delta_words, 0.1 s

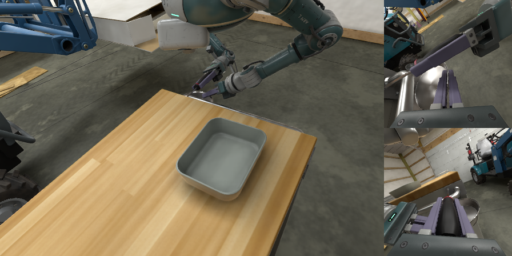R -43 496 741, -56 0 -83, -72 50 49, 30. L -17 551 753, -67 57 47, 72 35 59, 4. Camera 1395, -9 69 72, 99 14 0

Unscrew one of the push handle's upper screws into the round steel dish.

R left 3 near 3 tipaway 0 close 30 L left 2 near 2 tipaway 0 close 4
